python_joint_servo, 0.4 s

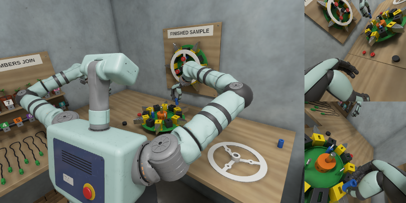R joints 119 61 -81 88 140 -71 -1, 589 -74 990, 0 -1 -100, 34 94 -1, 10, tips 13 28 104, 21 51 105, 5 49 105. L joints 114 117 -77 113 143 -79 11, 468 367 1019, -1 -1 -100, -82 57 0, 49, tips 13 -9 104, 20 -70 105, 5 -70 105. Torso joints 118. Base. Camera -178 -394 1363, 77 49 -41, 49 -87 -11
right.servo_j([2.074, 1.071, -1.408, 1.528, 2.445, -1.236, -0.015])
right.gripper.move(0.010)
right.move_thumb(0.013, 0.028, 0.104)
right.move_index(0.021, 0.051, 0.105)
right.move_middle(0.005, 0.049, 0.105)
left.servo_j([1.997, 2.034, -1.351, 1.969, 2.489, -1.375, 0.185])
left.gripper.move(0.049)
left.move_thumb(0.013, -0.009, 0.104)
left.move_index(0.020, -0.070, 0.105)
left.move_middle(0.005, -0.070, 0.105)
torso.move(0.118)
base.move(0.000, 0.000, 0.000)

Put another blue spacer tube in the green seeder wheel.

right.servo_j([2.106, 0.953, -1.412, 1.495, 2.463, -1.219, -0.032])
right.gripper.move(0.000)
right.move_thumb(0.014, 0.041, 0.100)
right.move_index(0.019, 0.043, 0.103)
right.move_middle(0.005, 0.044, 0.103)
left.servo_j([1.996, 2.033, -1.352, 1.971, 2.487, -1.372, 0.186])
left.gripper.move(0.048)
left.move_thumb(0.013, -0.009, 0.105)
